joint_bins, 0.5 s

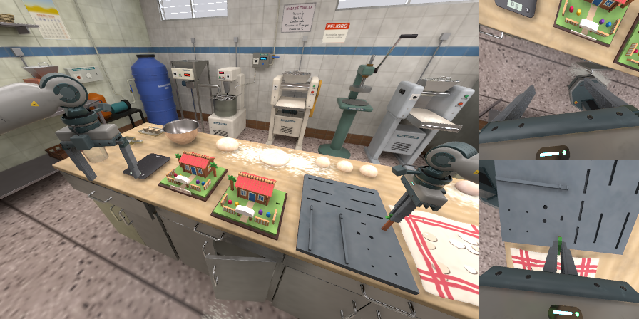R joints 100 89 -101 108 -90 89 -43, 440 -592 99, 0 0 -100, 88 -48 0, 8. L joints 105 57 -89 102 -79 102 -134, 575 364 252, 0 0 -100, 0 -100 0, 128. Torso joints 752. Base. Camera 142 -9 594, 81 -7 -58, -9 -100 0

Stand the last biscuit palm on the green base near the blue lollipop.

133 127 136 129 132 141 129 13 128 128 128 128 128 128 128 255 128 128 128 128
